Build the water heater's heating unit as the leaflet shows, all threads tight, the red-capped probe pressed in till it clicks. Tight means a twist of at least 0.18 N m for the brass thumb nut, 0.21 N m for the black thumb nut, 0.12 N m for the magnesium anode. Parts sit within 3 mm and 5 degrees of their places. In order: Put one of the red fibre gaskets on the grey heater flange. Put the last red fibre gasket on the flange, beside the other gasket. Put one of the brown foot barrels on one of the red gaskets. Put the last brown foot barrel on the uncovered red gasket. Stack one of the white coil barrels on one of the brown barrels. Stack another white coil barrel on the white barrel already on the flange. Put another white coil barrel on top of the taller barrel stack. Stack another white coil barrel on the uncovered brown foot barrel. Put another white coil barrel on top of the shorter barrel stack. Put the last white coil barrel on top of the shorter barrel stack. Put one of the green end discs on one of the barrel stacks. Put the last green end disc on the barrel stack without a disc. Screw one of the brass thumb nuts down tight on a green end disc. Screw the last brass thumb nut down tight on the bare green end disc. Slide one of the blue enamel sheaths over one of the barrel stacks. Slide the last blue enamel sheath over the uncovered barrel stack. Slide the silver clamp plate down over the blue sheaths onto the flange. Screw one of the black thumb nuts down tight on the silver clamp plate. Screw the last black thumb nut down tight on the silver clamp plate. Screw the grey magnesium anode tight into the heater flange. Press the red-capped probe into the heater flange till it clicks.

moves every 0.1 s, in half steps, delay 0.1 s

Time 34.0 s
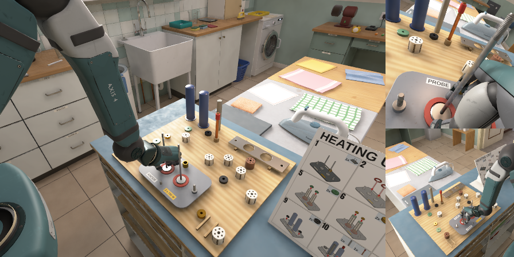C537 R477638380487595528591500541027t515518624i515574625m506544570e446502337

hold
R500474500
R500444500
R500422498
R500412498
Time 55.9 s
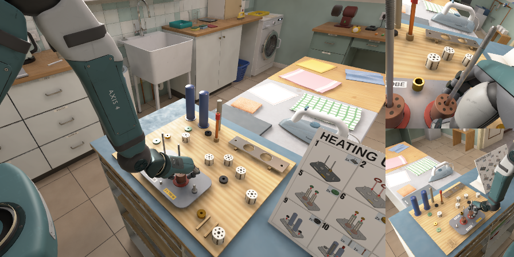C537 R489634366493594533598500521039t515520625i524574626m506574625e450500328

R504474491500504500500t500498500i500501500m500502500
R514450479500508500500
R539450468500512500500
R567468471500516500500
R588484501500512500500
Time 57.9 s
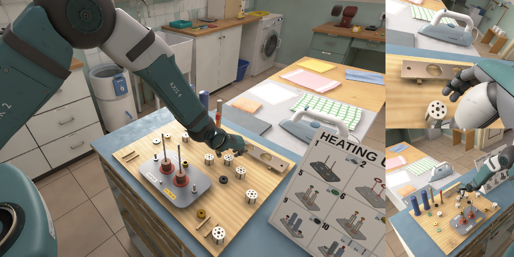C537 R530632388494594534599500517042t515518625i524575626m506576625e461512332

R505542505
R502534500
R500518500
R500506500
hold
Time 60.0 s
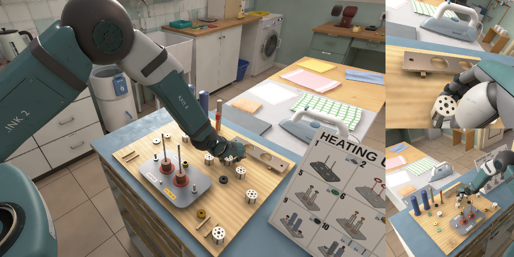C537 R531640389494594534599500517026t514525624i524565626m506567625e466519336

R466434489500498500500i498492497
R450424485t502514497i498491497m500495498
R443420482500496500500t503515496
R439420481500496502500
R436420482500496502500
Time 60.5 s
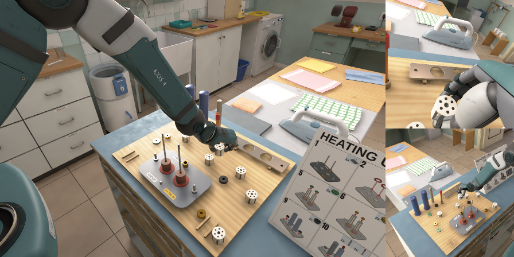C537 R520622385494594534598499519025t515525624i524565626m506566625e455504330

R436422484500494502500
R432424483500494500500
R428428482500494500500
R423434485500492502500
R417442485500490502500
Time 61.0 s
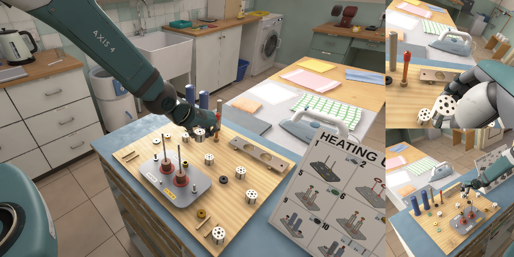C537 R503602380493594534597499524025t515525624i524565626m506566625e436489318

R410456488500488502500
R410468488500488502500
R423482493500488502500
R441494498500490502500
R467500500
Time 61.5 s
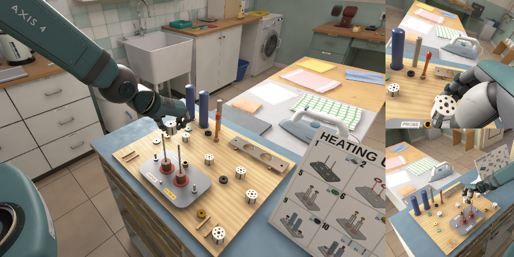C537 R482593377489594532595499533025t515525624i524565626m506566625e418482306

hold
hold
R500500502
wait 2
R487504511500496500500
R477510519500492500500
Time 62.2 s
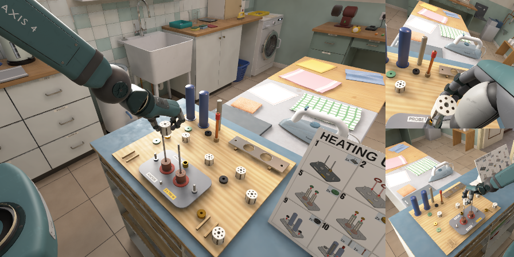C537 R479593377488594532594500534025t515525624i524565626m506566625e416482304

R482510516
R492508506
R498506501
R498506500
R500506500
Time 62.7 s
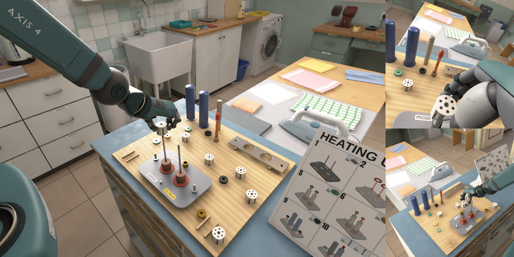C537 R476595380487594532593500537025t515525624i524565626m506566625e417482306

R500504500500500500500t501514497
R500504500
R500504500
R500504500
hold
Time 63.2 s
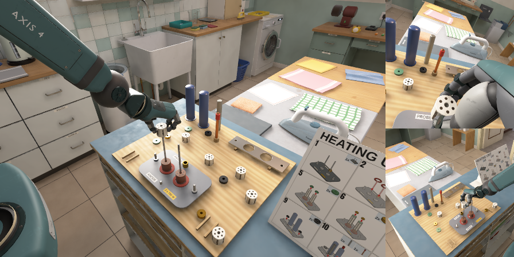C537 R476597380487594532593500537026t515525624i524565626m506566625e417482307

hold
hold
R500526500
R500554500
R500576500
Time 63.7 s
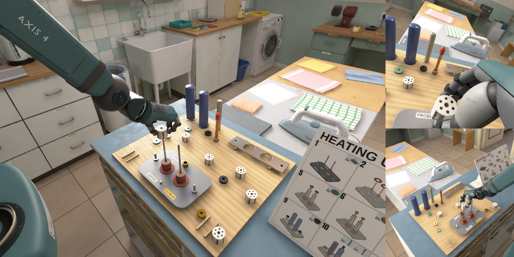C537 R476601380487594532593500537025t515525624i524565626m506566625e419482308

R500584500
R500586500
R500582500
R500564500
R500542498t502511498i499493499m500496499
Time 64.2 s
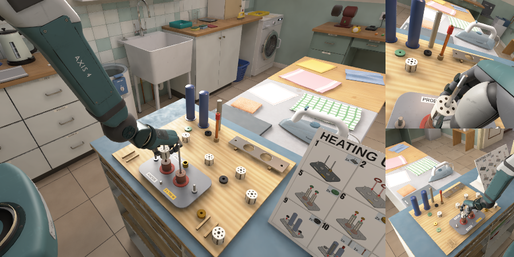C537 R476622380487594532593501538025t514525624i524565626m506567625e434491325

R500520498t501504500i500498500m500499500
R500508500t500499500i500501500m500501500
R500502500t500497500i500503500m500503500
Rt500495499i500505499m500505499
Rt501494500i499510499m500507500
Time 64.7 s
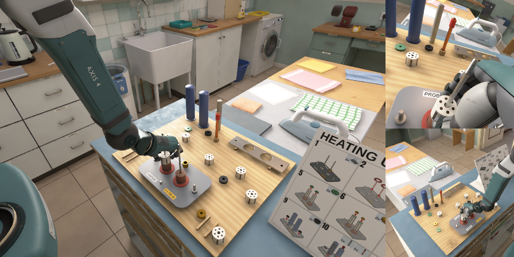C537 R476626380487594532593500538031t514523625i524567626m507569625e438494329

Rt501497500i499507499m500504500
Ri500503500
R500494500t500499500i500501500m500502500
R500468500500498500500
R497440505498496500500
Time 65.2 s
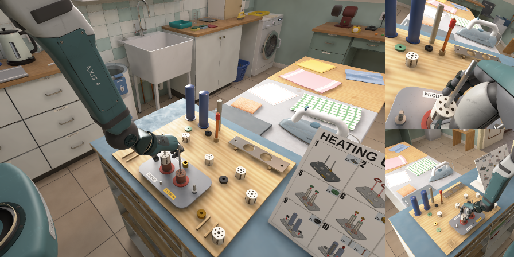C537 R476625380487594532593500538041t515518624i524575625m507575625e438494329

R492430533497488497500
R488442563497482497500
R494472589494478499500
R503502602494478499500
R521528598495484497500
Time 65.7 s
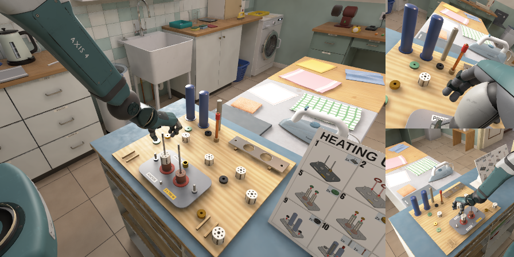C537 R474613393485595526587500550043t515518624i524575625m507576625e429489324

R539544590497488497500
R552554579497492497500
R555556569497494497500
R549548551499496498500
R539536534499498498500
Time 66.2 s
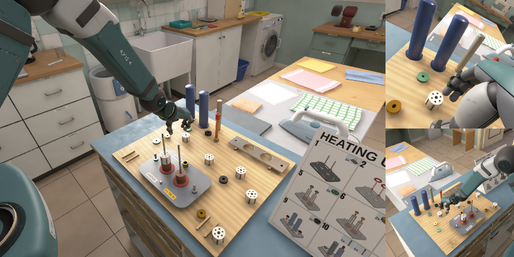C537 R485625415485597520582501558043t515518624i524575625m507576625e440502341

R524520518
hold
hold
hold
hold
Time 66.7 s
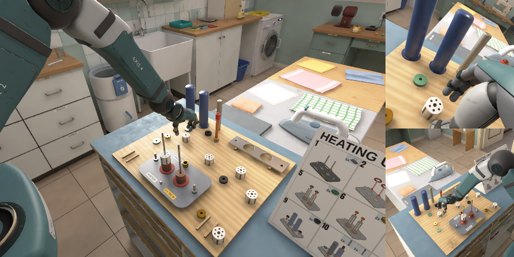C537 R489628418486597519581500558043t515518624i524575625m507576625e444508346

R507514514
R510528527500498500500
R510542527
R506546516
R503542505
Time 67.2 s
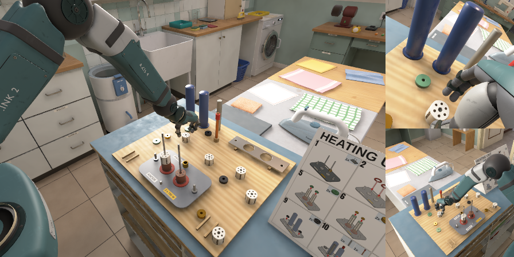C537 R491635423485597519581501559043t515518624i524575625m507576625e446513349

R501532502
R500520500
hold
hold
Rt500506500i500495500m500496500
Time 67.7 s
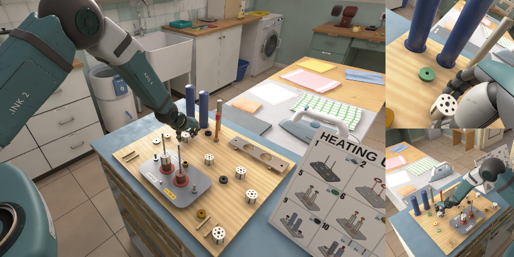C537 R491641423485597519581501559043t515518624i524575625m507576625e448518352

hold
Rt500506500i500495500m500496500
Rt500505500i500495500m500496500
Rt500504500i500495500m500496500
Rt500504500i500498500m500496500
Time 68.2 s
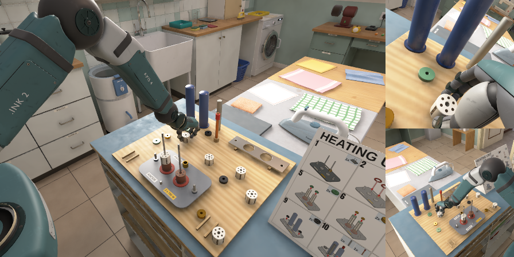C537 R491641423485597519581500559030t515525625i524569626m507570625e448518352

Rt500499500i500501500m500496501
Rt500502499i500498499m499500500
Rt501507498i499495499m500498499
Rt501512497i499494499m500497498
hold
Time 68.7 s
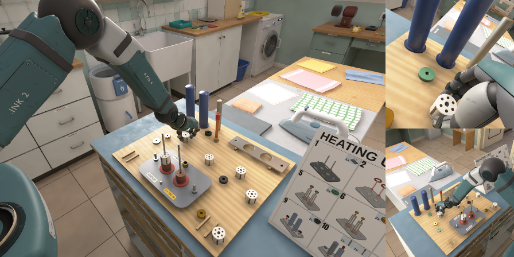C537 R491641423485597519581500559027t515526624i524568625m506568625e448518352

Rt501510498
Ri499494499
hold
Rt501510498m500496499
R502496499i500493498
R505476489t501511498
R508452477500504500500i499493498
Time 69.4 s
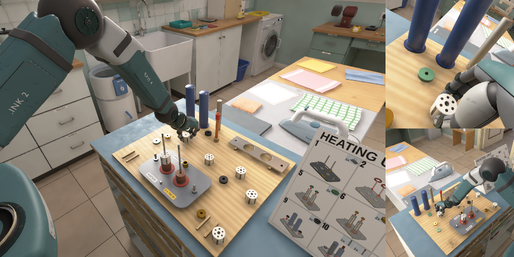C537 R492640423485597519581500559026t515527624i524567626m506567625e448518352

R506426458500506500500
R506412444500508500500t502512497
R503406437500508500500t502513496i499492498m500495498
R502404435500508500500
R500406436500508500500t502513497
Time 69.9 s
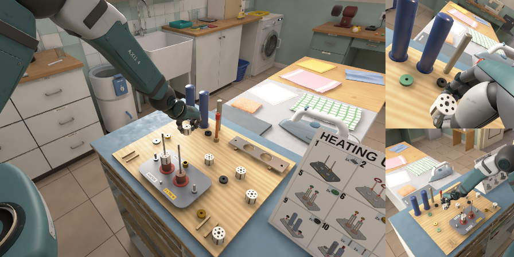C537 R493619410487597521584500553025t514527624i524567625m506567625e443503340

R496408433498508500500
R489412429498508501500
R480420423498508501500
R463438419500506500500
R451458418500504500500
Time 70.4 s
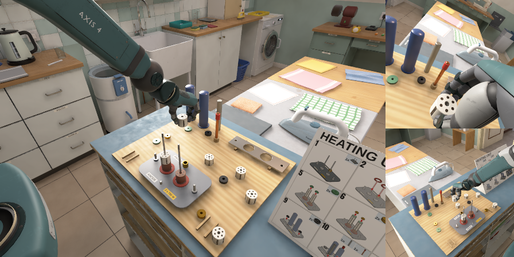C537 R490597392489597522588500547025t514527624i524567625m507567625e429487319

R450482430
R457498450
R475504475
hold
R499502498
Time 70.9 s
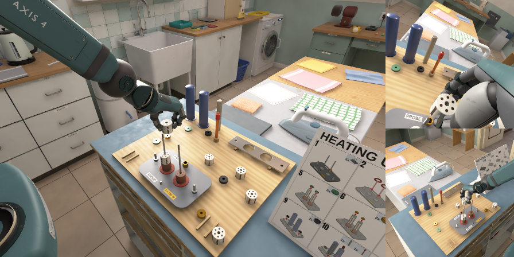C537 R480594378489597522589499546025t514527624i524567625m507567625e417482306

hold
R498500500
R485504502500496500500
R472508505500494500500
R476508504
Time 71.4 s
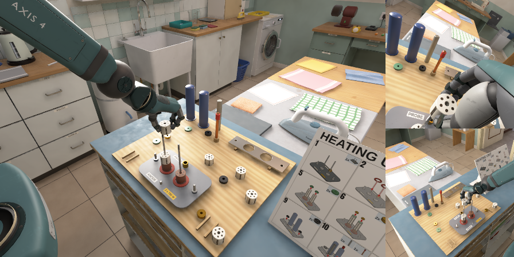C537 R478595379489597521588500547025t514527624i524567625m507567625e417482306

R491506502
R498506501
R500506500
R500506500
R500506500t503513497
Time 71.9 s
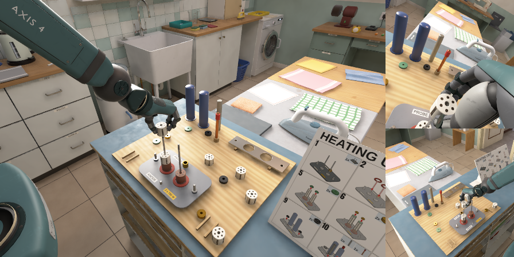C537 R476596379488597521587500548025t514527624i524567625m507567625e417482306

R500506500
R500504500
R500502500
hold
hold
R500528500
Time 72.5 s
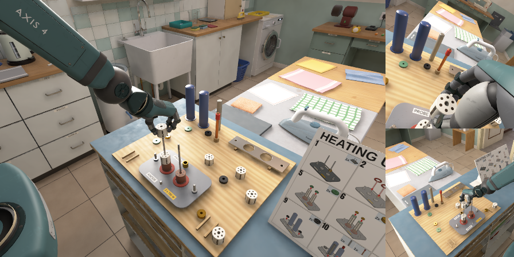C537 R476597379488597521587500548026t515527624i524567625m507567625e418482307

R500558500
R500580500
R500582500
R500566500
R500546500t501510498i499494499m500497499
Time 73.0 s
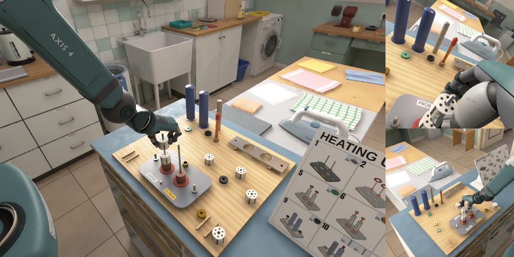C537 R476612379488597521587500549026t515527624i524567625m507567625e427486318

R500524500t500503500i500498500m500499500
R499510498t500499500i500501500m500501500
Rt500497500i500503500m500503500
Rt500495500i500505500m500505500
Rt500494500i499506500m500507500
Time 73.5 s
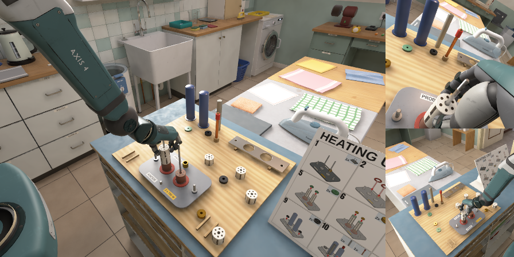C537 R475619379488597521587500549029t515525625i524570626m507569625e432489323

Ri499503499m500504500
Rm500501500
R500496502
R496474509500498500500
R490450522500494500500t500499500i500501501m500502501
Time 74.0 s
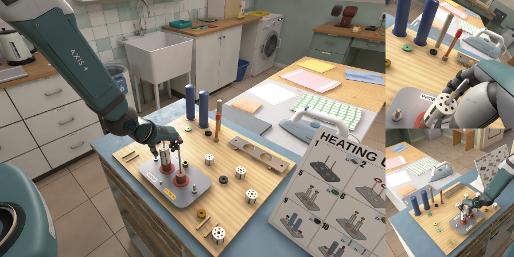C537 R475618379488597521587500549040t515519625i523574625m507574625e432489322

R488446549498488500500
R495460571496484499500i500501500m500501500
R526484577495486497500
R560506565493490494500
R582524543493496494500
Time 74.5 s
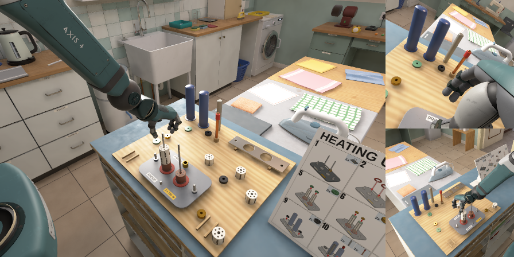C537 R476608392487598518582500557041t515519625i524575625m507575625e428488322

R588536520493500494500
R586546495493502494500
R582552475492502492500
R580556462494504492500
R573554456493504494500
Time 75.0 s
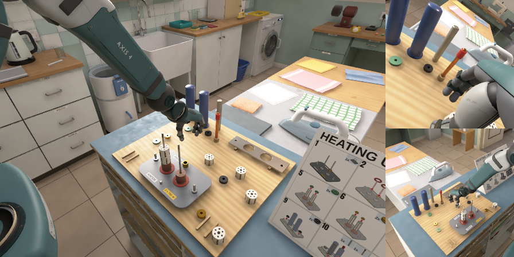C537 R497618395492599510581501558042t515519625i524575625m507575625e442497331

R556542458493504494500
R541528467
R522514479
hold
R501500496500500500500
